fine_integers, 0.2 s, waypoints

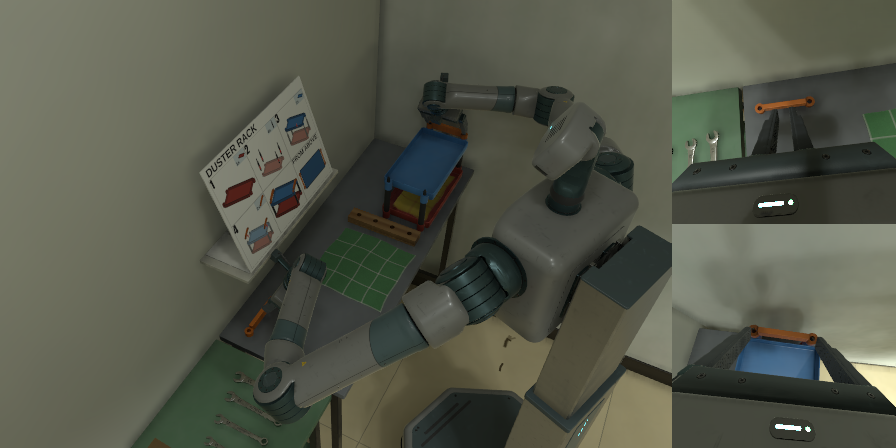R 720 -468 203, 20 -56 -81, -94 -33 0, 121. L 586 383 87, 48 19 -85, 36 -93 0, 20. Base. Camera -320 914 1474, 53 -45 -72, -66 -75 -1
71961,-46793,20260,21948,-15505,7209,12055,58637,38293,8655,-28857,-5287,-8063,2022,0,0,0

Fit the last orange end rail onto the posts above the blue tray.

71488,-45452,22267,21940,-15507,7189,12055,58637,38313,8607,-28861,-5289,-8072,2022,3,-2,-3
